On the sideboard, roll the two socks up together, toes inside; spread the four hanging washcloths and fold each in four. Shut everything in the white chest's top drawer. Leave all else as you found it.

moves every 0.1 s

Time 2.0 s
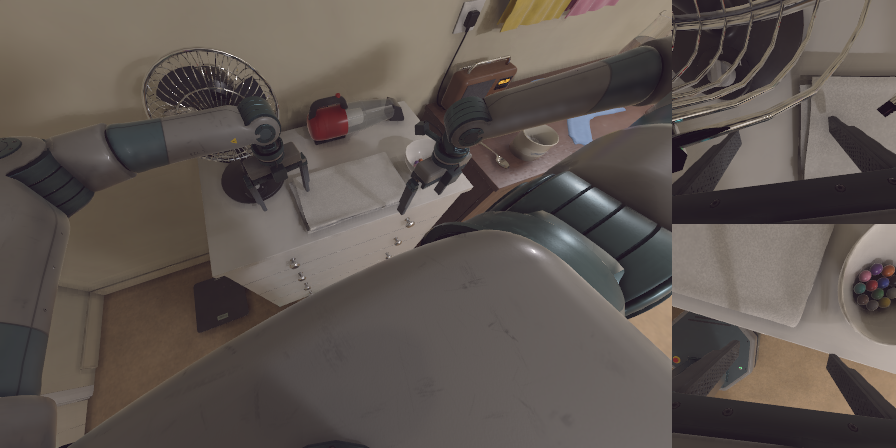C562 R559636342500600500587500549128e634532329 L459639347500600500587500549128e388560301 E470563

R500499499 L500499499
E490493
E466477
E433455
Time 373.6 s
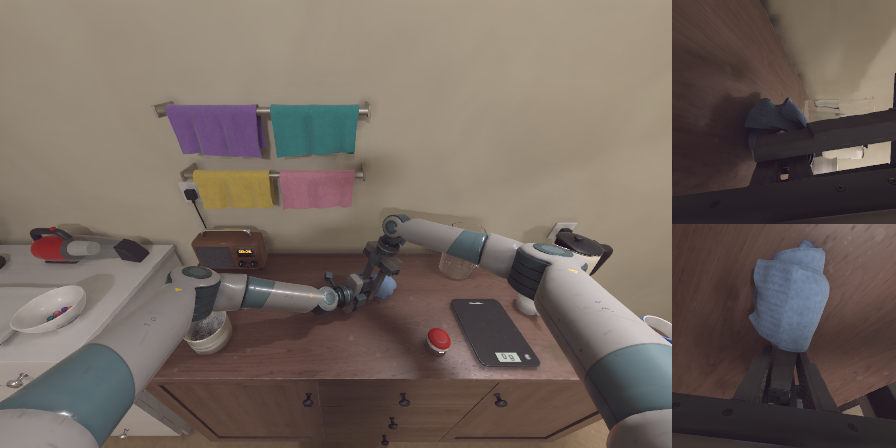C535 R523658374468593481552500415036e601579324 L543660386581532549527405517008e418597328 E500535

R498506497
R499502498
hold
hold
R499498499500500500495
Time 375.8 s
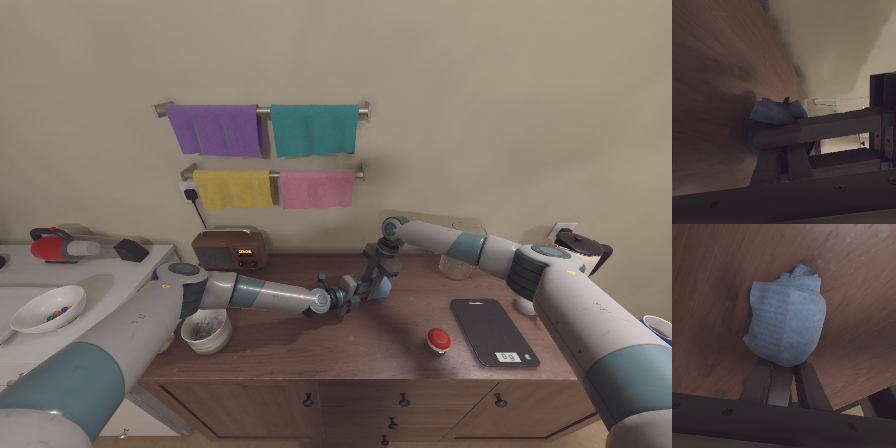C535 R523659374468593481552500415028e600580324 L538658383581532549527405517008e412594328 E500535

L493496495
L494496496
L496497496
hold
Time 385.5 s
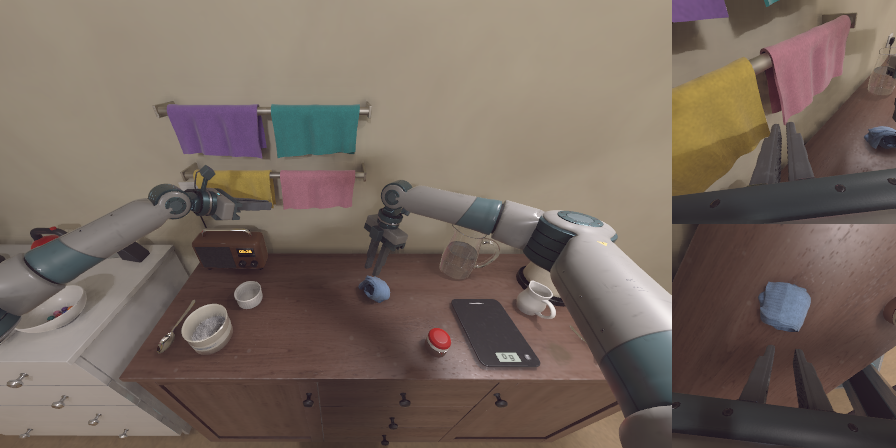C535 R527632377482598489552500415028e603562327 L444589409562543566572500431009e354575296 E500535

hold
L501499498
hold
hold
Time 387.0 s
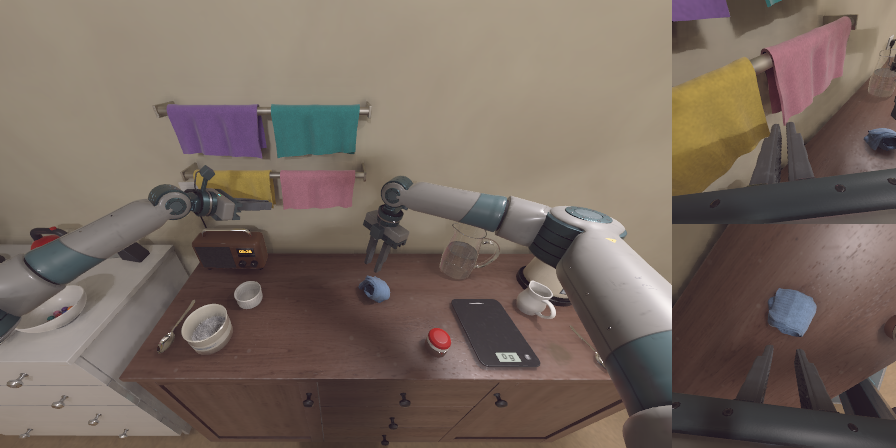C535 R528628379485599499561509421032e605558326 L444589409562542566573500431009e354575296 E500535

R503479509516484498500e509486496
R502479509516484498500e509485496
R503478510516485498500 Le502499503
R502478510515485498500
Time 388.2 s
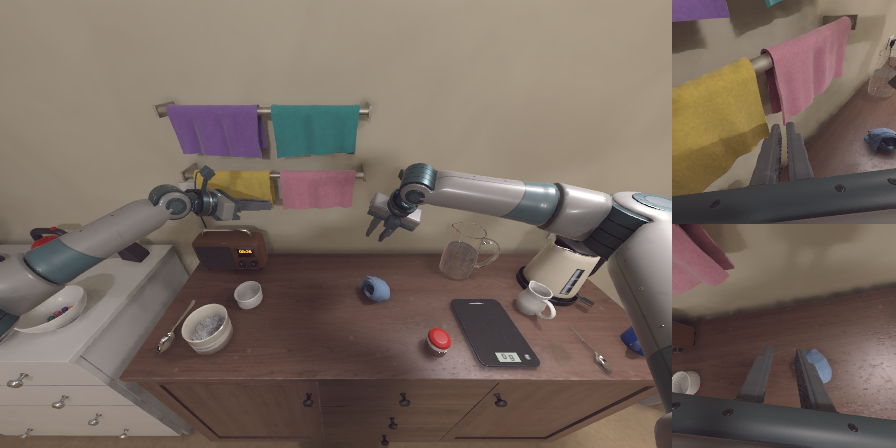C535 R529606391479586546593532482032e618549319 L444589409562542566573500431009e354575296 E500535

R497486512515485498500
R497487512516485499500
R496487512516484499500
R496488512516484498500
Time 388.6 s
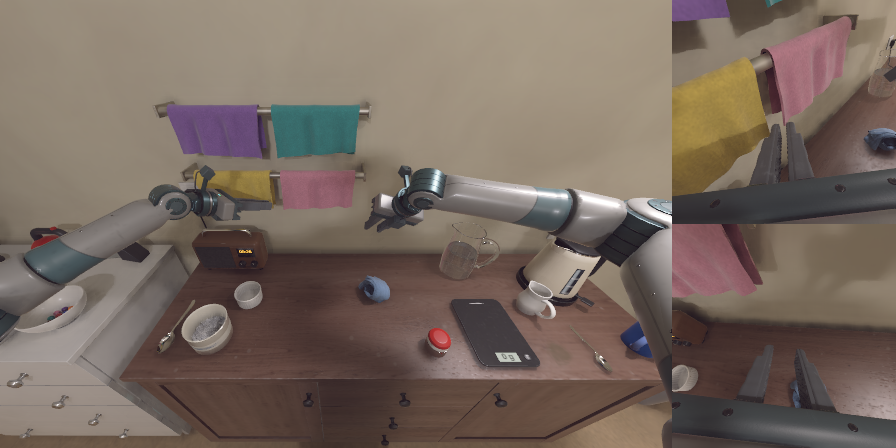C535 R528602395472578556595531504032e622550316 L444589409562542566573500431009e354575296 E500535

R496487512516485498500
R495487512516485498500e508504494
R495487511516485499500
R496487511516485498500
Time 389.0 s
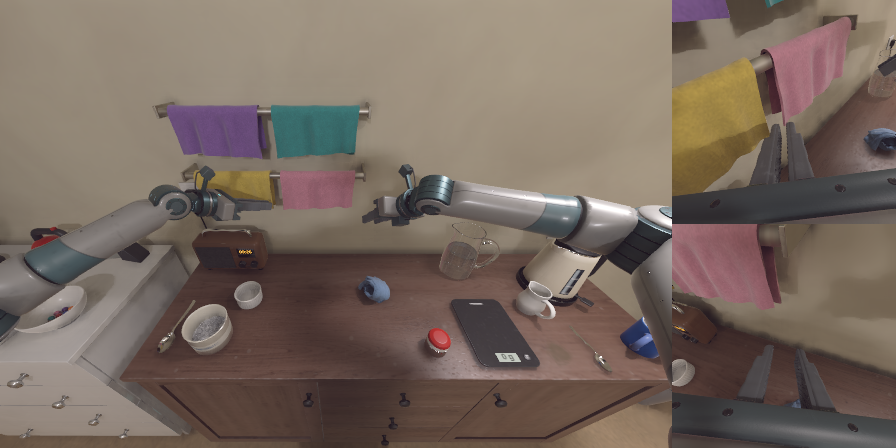C535 R526598401461566565592524531032e625552313 L444589409562542566573500431009e354575296 E500535

R496488510516485498500
R496487511516484498500
R496487511516484499500
R495486510516485499500
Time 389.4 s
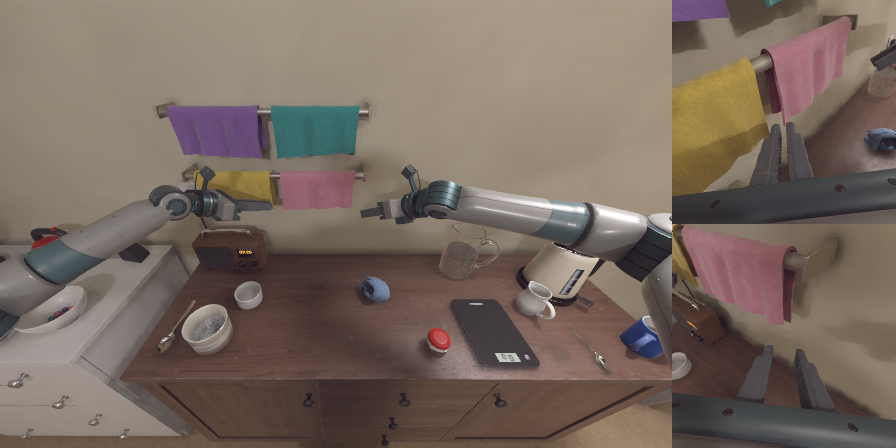C535 R524594405450554568584513552032e628554311 L444589409562542566573500431009e354575296 E500535

R495487509516485499500
R496489507513488499500
R498491505510491499500
hold
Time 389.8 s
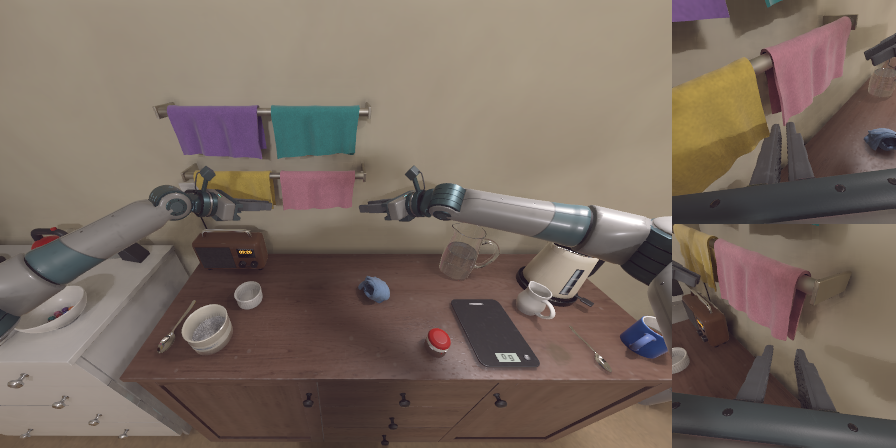C535 R522590408440544567575502566032e629554309 L444589409562542566573500431009e353575296 E500535

R500496500503498500500
hold
R500499499
hold
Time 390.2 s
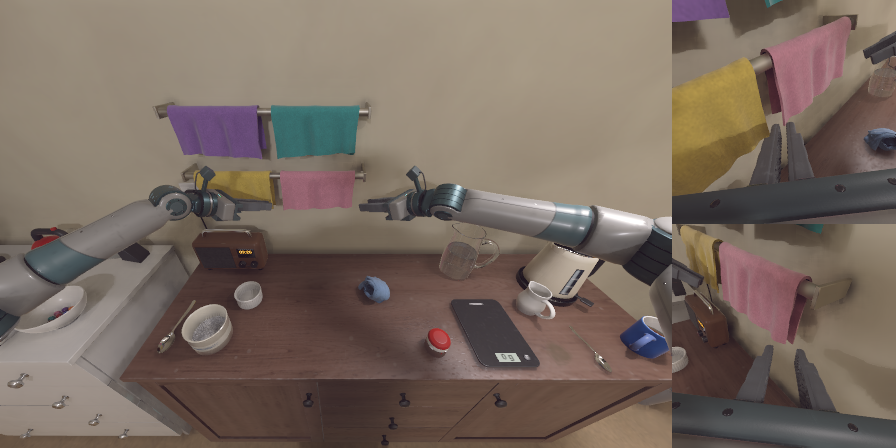C535 R522589409439542567574500567032e629554309 L444589409562542566573500431009e354575296 E500535

R499500499500500500497 L501499499500500500521
R497500501500500500497 L503500501
R494501504 L506502503
R491501507 L510504506500501500500
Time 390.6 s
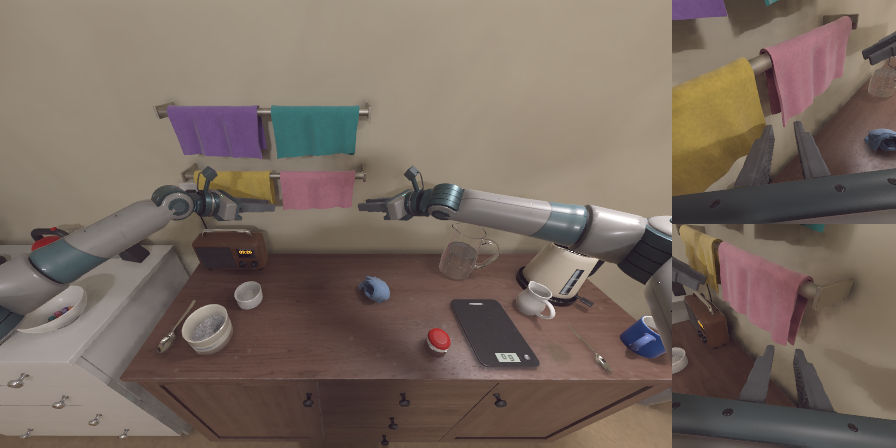C535 R521590410439542567574500567029e628554310 L445590411562542566573500431030e354575297 E500535

R489502510e485496513 L512505507
R488502511e485494513 L514506509
R488503511e484497512 L513506509
R488504510e483502513 L513505510
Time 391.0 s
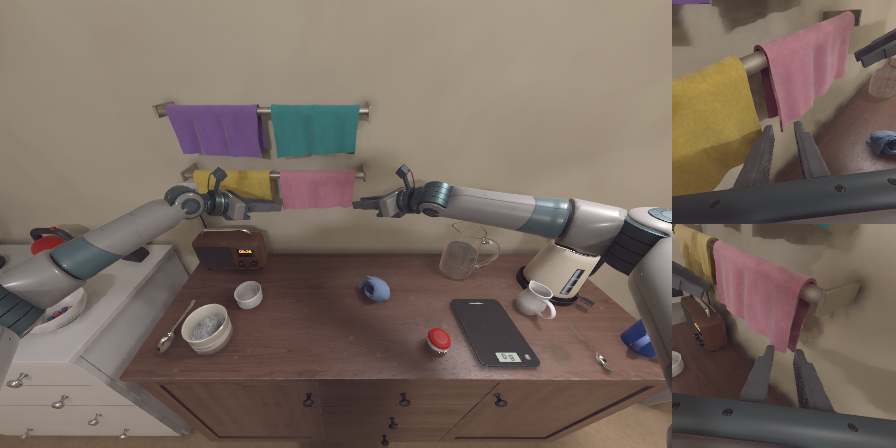C535 R516590414439542567574500567029e624553314 L450592414563542565572500431030e358577301 E500535

R488506510e484503512 L513506510
R489506511500500500500e484503512 L512506511
R489507511e483505512 L513507511e511506510
R489506511e484505511 L511506511e514503513
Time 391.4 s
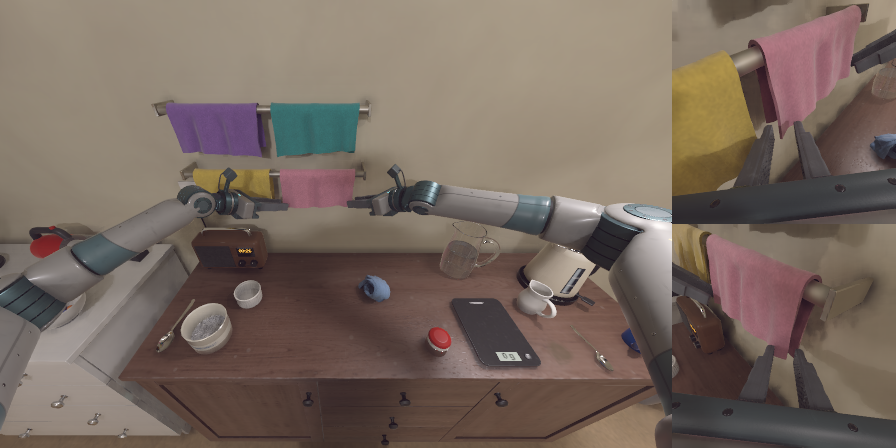C535 R512592419439542567574500568029e619553318 L454594418563542565572500431030e362578305 E500535

R489506510e483505511 L512506510
R492505508500500500500e486503509 L509505508
R493504505 L508504506
hold
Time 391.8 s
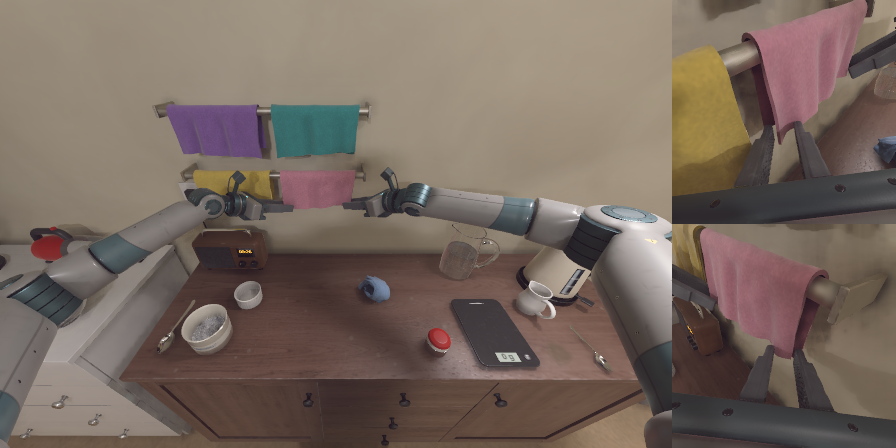C535 R509595422439542567574500568029e614555321 L457597422563542565572500431030e366579308 E500535

hold
R500498499
hold
hold
hold
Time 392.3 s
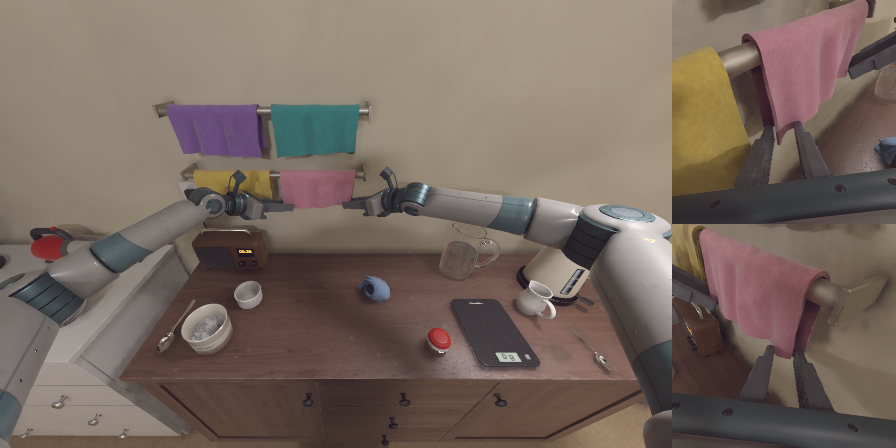C535 R509595422439542567574500568029e614555321 L458597422563542565572500431030e366580308 E500535

R500499499500500500495 L501499499500500500495
hold
L501498499500500500495
R500499498500500500495
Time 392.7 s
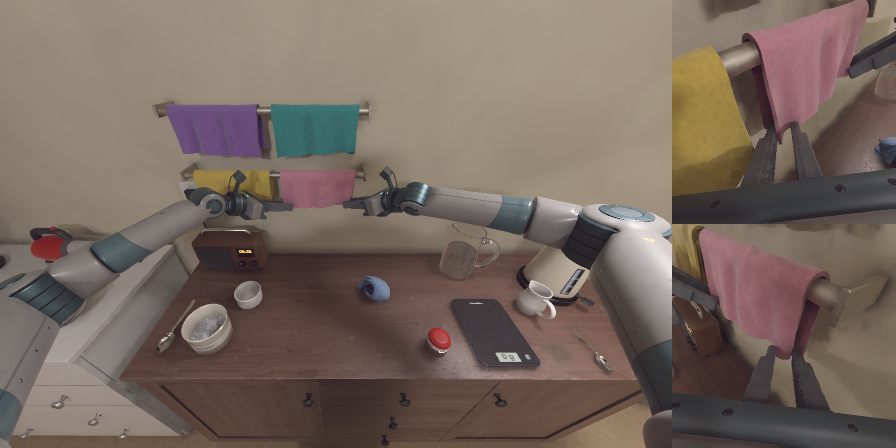C535 R509595422439542567574500568024e614555321 L458597422563542565572500431021e366580308 E500535

L501499498500500500495
R500499498500500500495 L501499498
L500499498500500500495
R501499498500500500496
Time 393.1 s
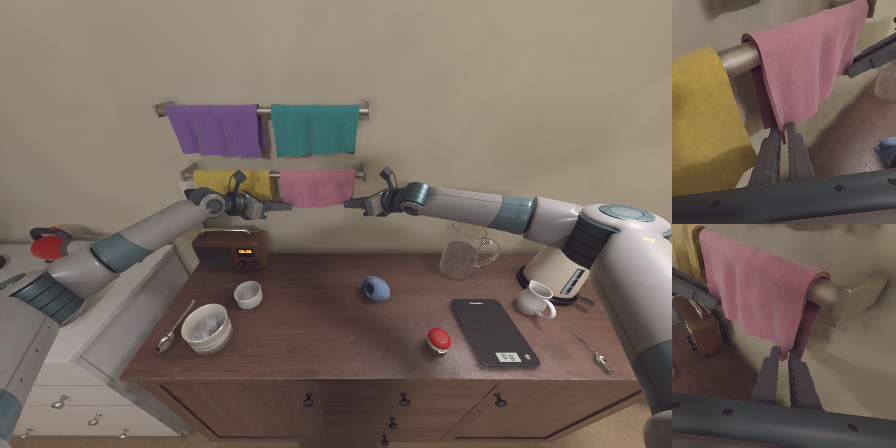C535 R509595422439543567574500568014e614555321 L458597422563542565572500431011e366580308 E500535

L500499499500500500497
R501499499500500500497
R500499499 L501499499500500500497
R500499499500500500497
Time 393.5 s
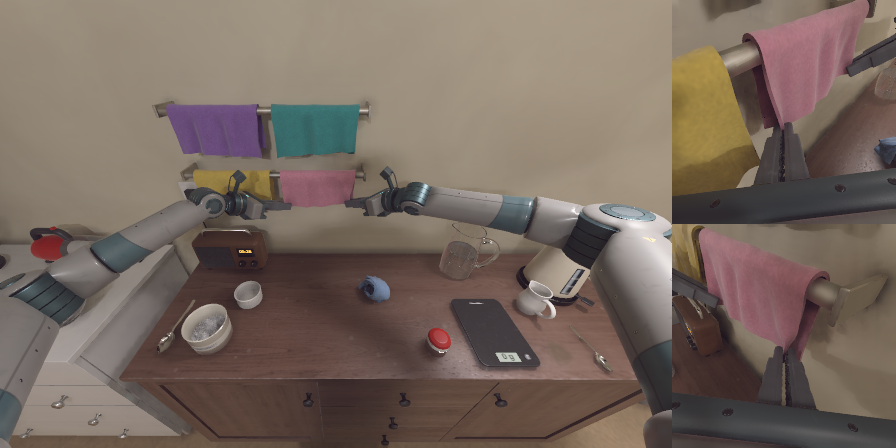C535 R509595422439543566574501568006e614555321 L458597422563542565572500431003e366580308 E500535

R500499498
hold
hold
L501498498501500500505
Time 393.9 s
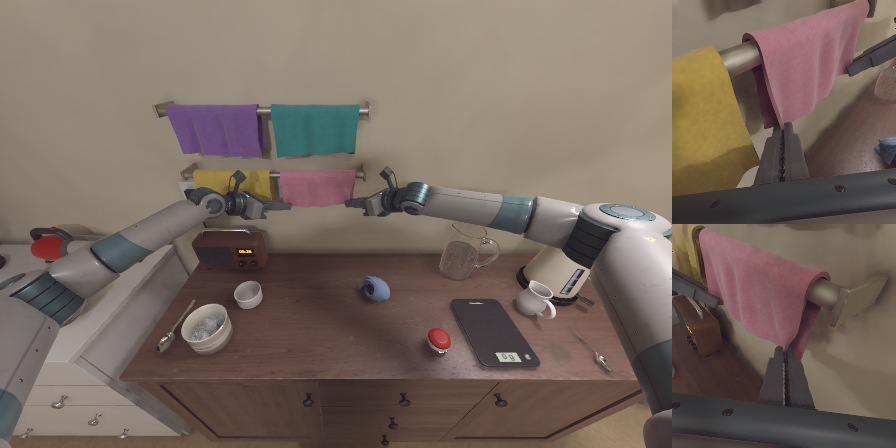C535 R509595422439543566574500568004e614555321 L458597422563542565572499431003e367580308 E500535

R500499498500500500505
hold
hold
hold
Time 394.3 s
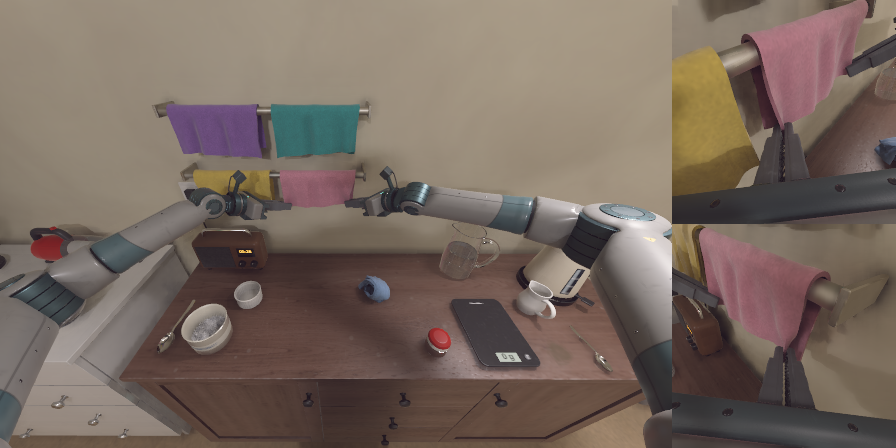C535 R509595422439543566574500568004e614555321 L458597422563542565572500431003e366580308 E500535

hold
hold
hold
R500495493499500500500 L501495494498500501500
R500491487497500500500 L501489488496500501500
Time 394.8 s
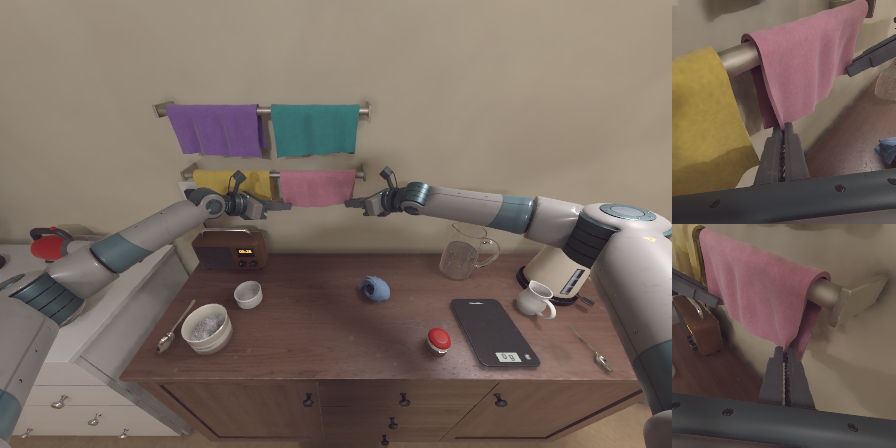C535 R509595422439543566574501568004e614555321 L458597421563542565572500431003e366579308 E500535

R501485480494500500500 L501482481494500500500
R501481474492500500500 L501478475492500500500
R501479471491500500500 L501477472491500500500
R501479470491500500500 L502476472491500500500
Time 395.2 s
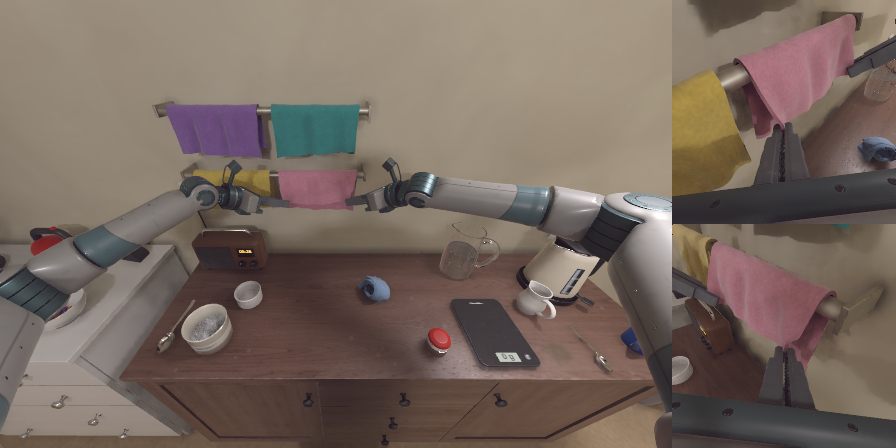C535 R509589414439548563574506567004e617548319 L458590414562548562572494431003e363574307 E500535

R500479471491500500500 L501476473491500500500
R501478472492500500500 L502475474491500500500
R501476474492500500500 L502474476491500500500
R501474476493500500500 L502472477492500500500
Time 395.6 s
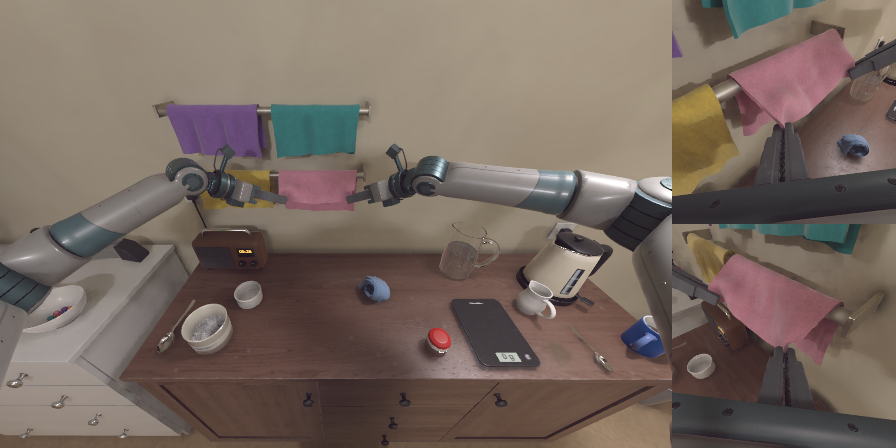C535 R509581404439554558574513566004e620540316 L458581405562555556573486433003e361568306 E500535

R501471479494500500500e503477494 L501470479494500501500
R501470480494500500500 L501469480494500501500
R501469481494500500500 L501468481495500500500
R501469481494500500500 L502468481494500500500e501480503
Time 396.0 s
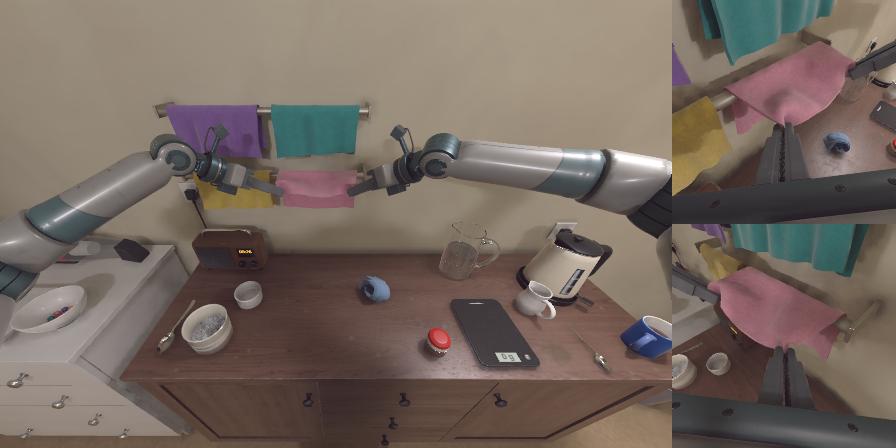C535 R510571398439558554574518564004e621532313 L458571398561559552573482434003e360561307 E500535

R501469481495500500500 L502469482495500500500e501478503
R501469481495500500500 L502469482495500500500e502478504
R501469481495500500500 L502469481494500500500e503483505
R501467482495500500500e499489498 L502468481494500500500e505482505
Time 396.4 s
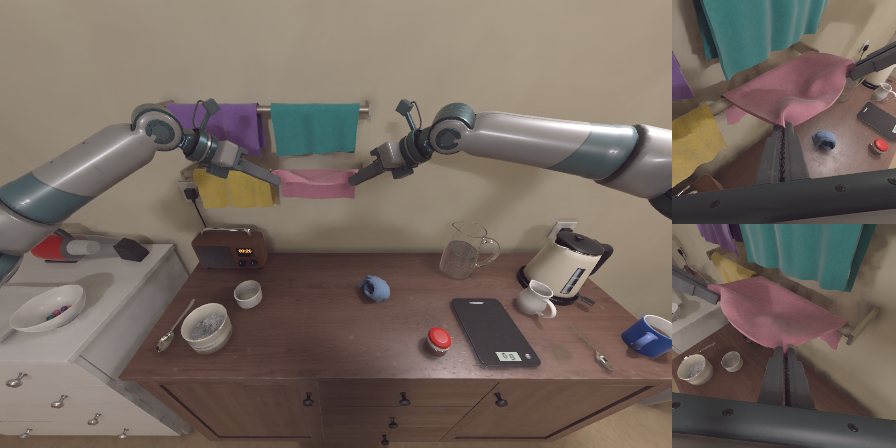C535 R510559391439562550574522563004e622525311 L458559392561562548573478436003e360553307 E500535

R501468482494501499500e498480496 L502468482494500500500
R502470482494501499500e497480495 L502470482495500500500
R502468482495501500500e496480495 L502468483495499500500
R502468483495500500500e496483496 L502467483495499500500
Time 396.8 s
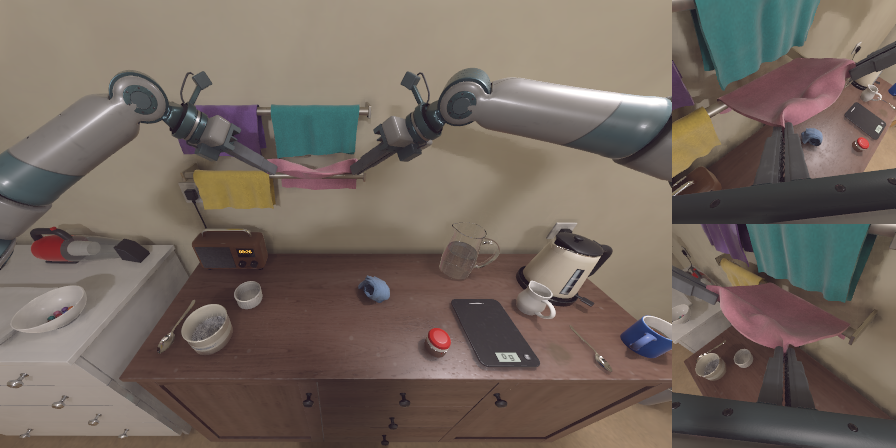C535 R510549385440565546575526561004e622519309 L459549386561566544574474438003e361546308 E500535

R502467484495500500500 L502466484495499500500
R502467486495501500500 L503467486495499501500
R501467487495501500500 L502467487495499501500
R501467487495501499500 L502467487495499501500
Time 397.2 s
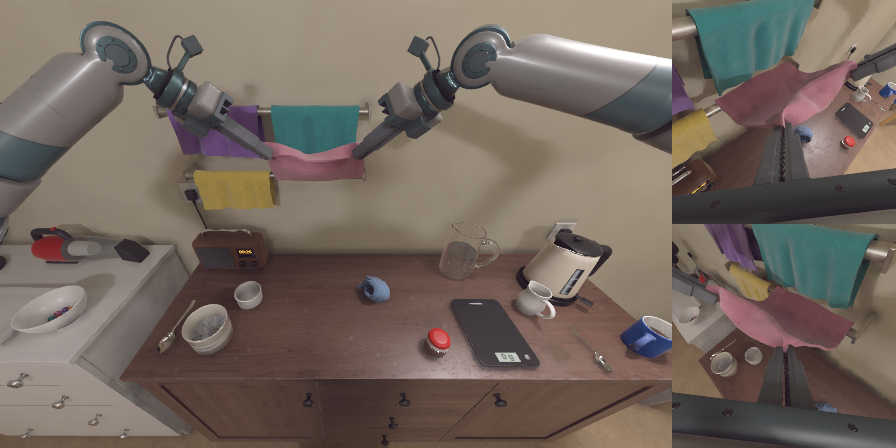C535 R511537380440568543576530558004e620513307 L459537381560569541575470441003e364539310 E500535

R502466487495501499500 L502466487495499500500
R502467486495501499500 L502467486495499500500
R502471487494501500500e491484497 L502471487495499500500
R503479489494501500500 L503479489494499501500
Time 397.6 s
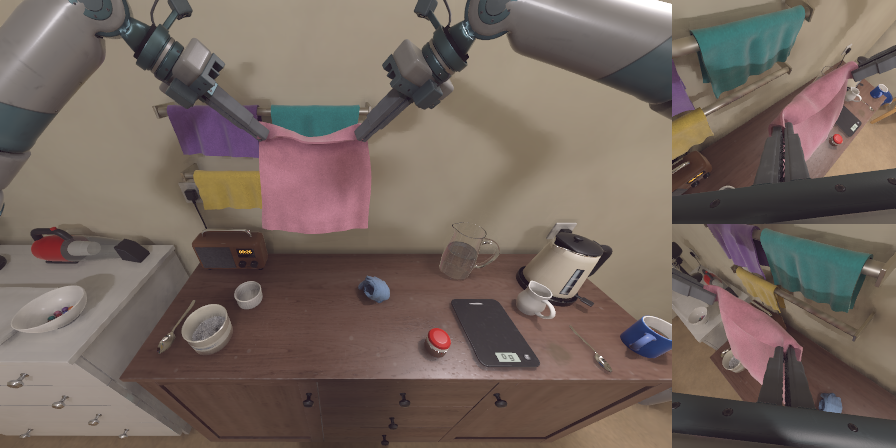C535 R511526376442571539577533555004e618507306 L460526376559572537576467443003e368531311 E500535

R503498494494501500500 L504498494494499501500
R503517500495501500500 L504517500494500500500
R503531504495500500500 L504531504495500500500e499514503
R503534506496500500500 L503535506496500500500
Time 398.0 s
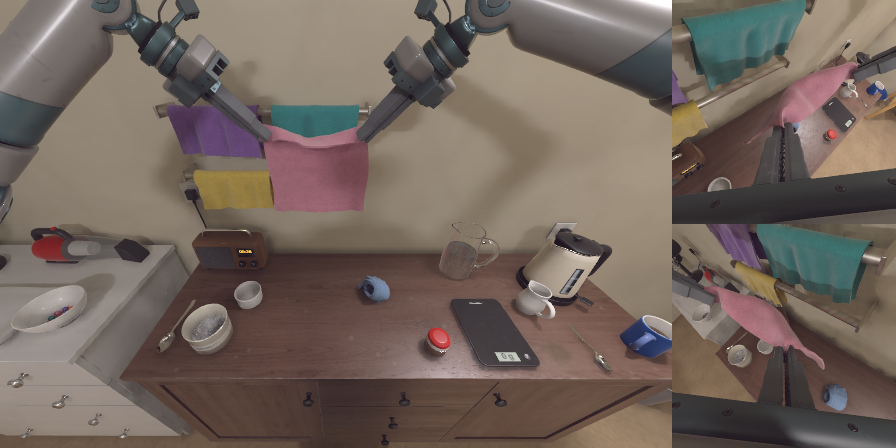C535 R512529376442574534577536552004e617507307 L461529376558575532576463446003e369531313 E500535

R502535505496500500500 L502534505497500500500
R502533505 L501533504497500500500
R502533505498500500500e502516507 L501533505
R502533506498500500500e502515506 L501534506498500500500
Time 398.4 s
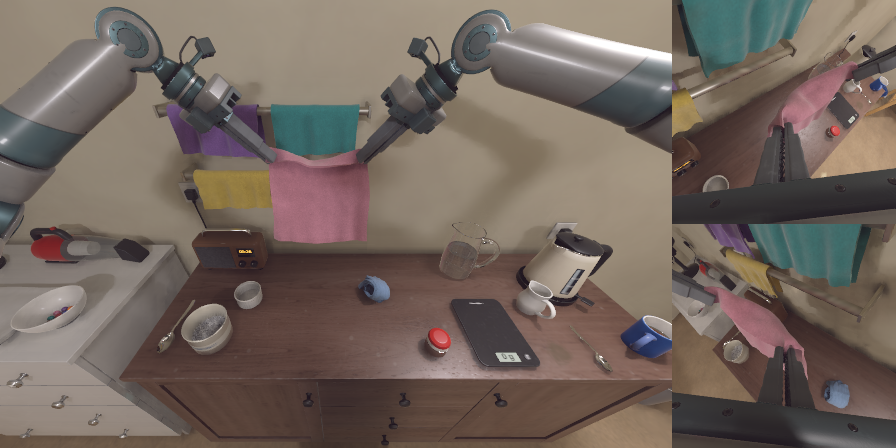C535 R513542378442575531577538551004e619514309 L462542378558576529576462448003e368537313 E500535

R502534506498500500500 L502534506498500500500
R502534506498501500500 L501534506
R502534506498501500500 L501533506498499500500
R501533506498500500500 L501533506
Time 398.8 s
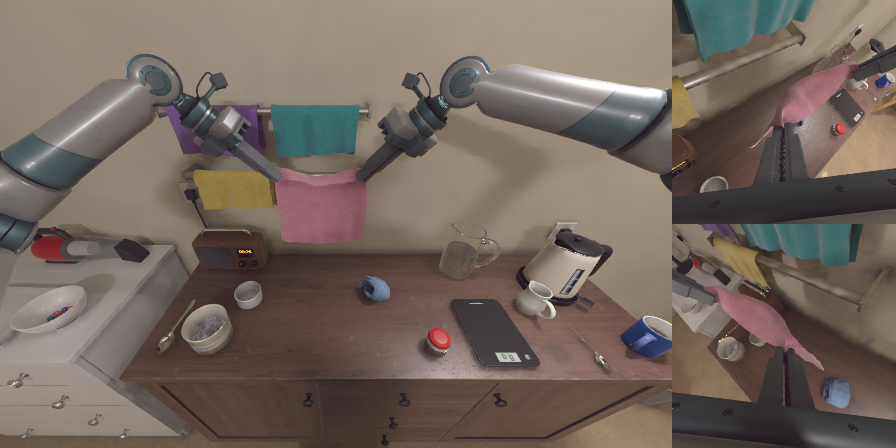C535 R513555380442576529577540550004e620520311 L462555381558577527576460449003e367544313 E500535

R501533506498500500500 L502533505498500500500
R502532506498500500500e498516507 L502532506498500500500
R502527504 L502527505
R501519503 L501520503499500500500e502509502
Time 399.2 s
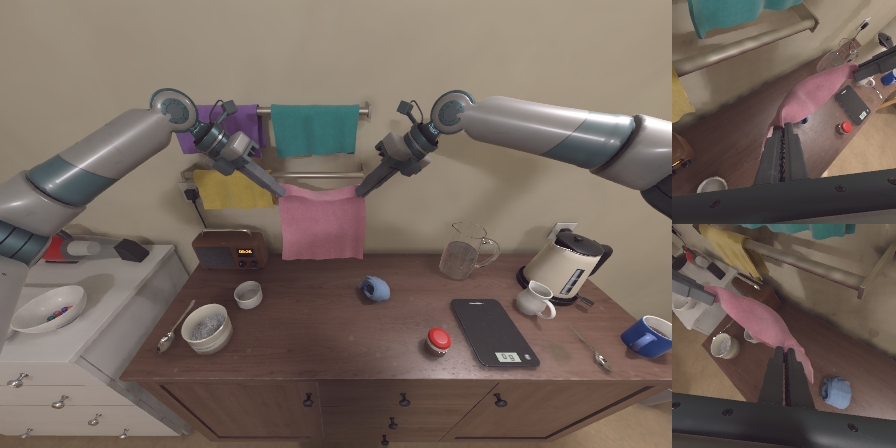C535 R514566383442577527577541549004e620525312 L463566384558577526576459450003e367550313 E500535

R501510500 Le501503501
L500503499
hold
hold
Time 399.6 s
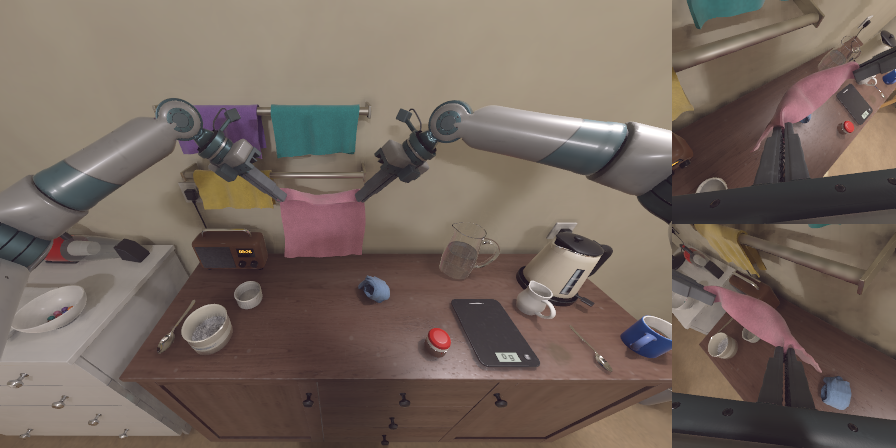C535 R514569383442577527577541549004e620527313 L463569384558577525576459450003e367551313 E500535

R500500499499500500500
hold
R500499499
hold
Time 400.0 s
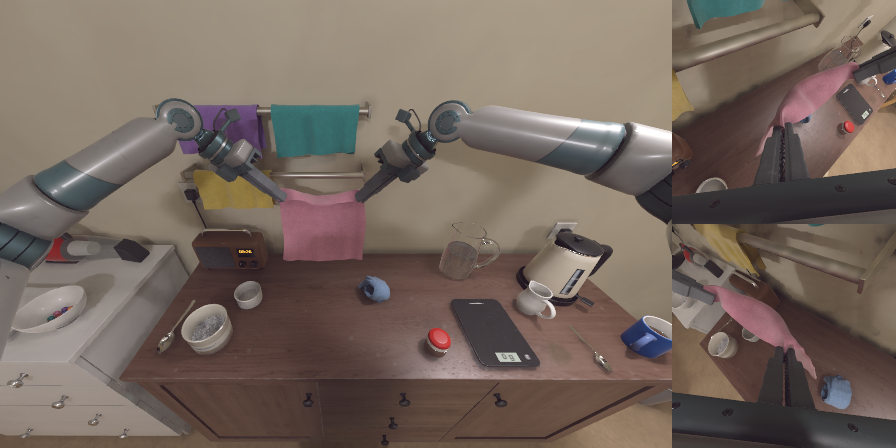C535 R514570383442577527577541549004e620527313 L463569384558577525576459450003e367551313 E500535

hold
hold
hold
hold
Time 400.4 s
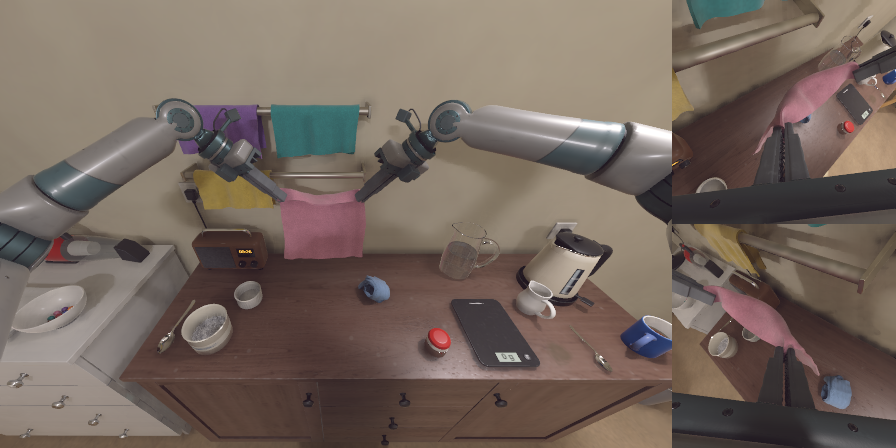C535 R514569384442577527577541549004e620527313 L463569384558577525576459450003e367551313 E500535

hold
hold
hold
hold
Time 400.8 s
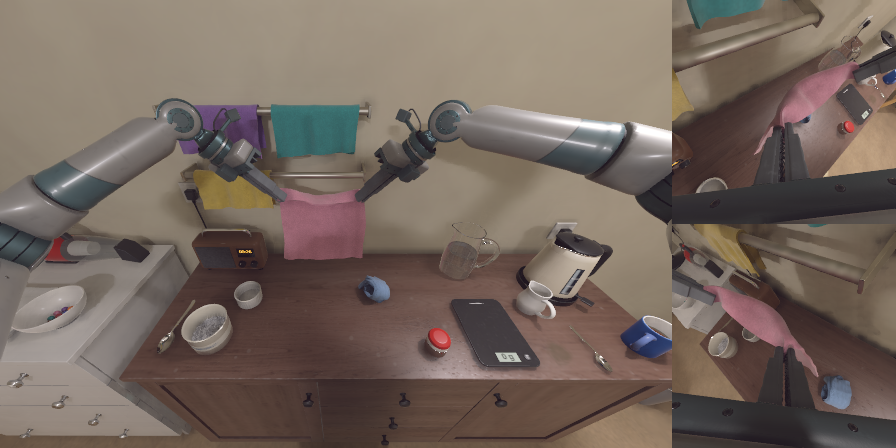C535 R514569384442577527577541549004e620527313 L463569384558577525576459450003e367551313 E500535

hold
hold
hold
hold
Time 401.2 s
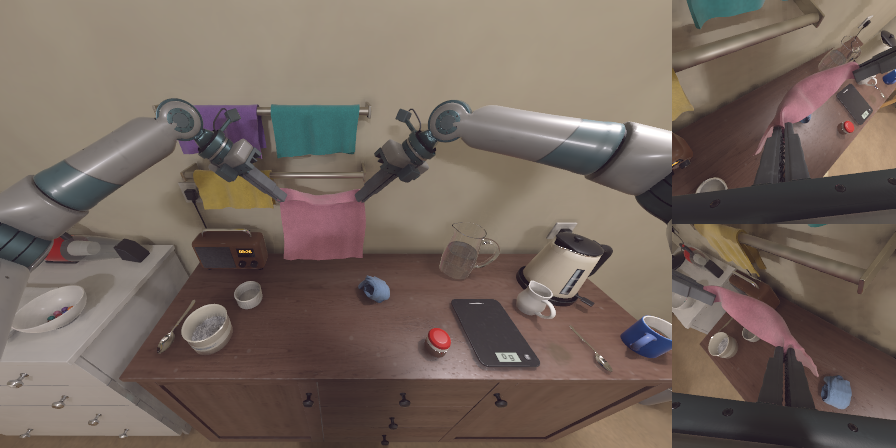C535 R514569384442577527577541549004e620527313 L463569384558577525576459450003e367551313 E500535

hold
hold
hold
hold
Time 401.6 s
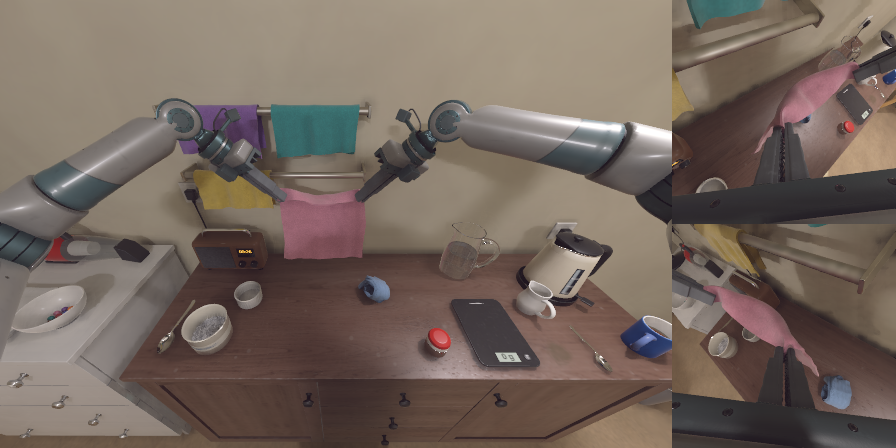C535 R514569384442577527577541549004e620527313 L463569384558577525576459450003e367551313 E500535

hold
hold
hold
hold
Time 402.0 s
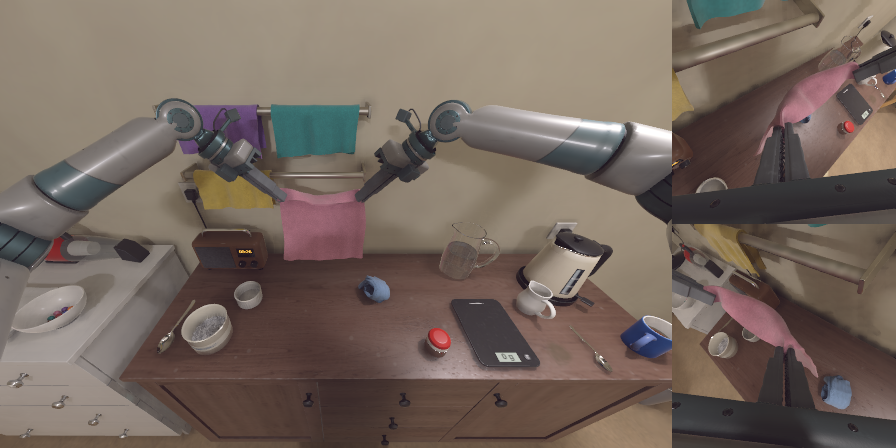C535 R514569384442577527577541549004e620527313 L463569384558577525576459450003e367551313 E500535

hold
hold
hold
hold
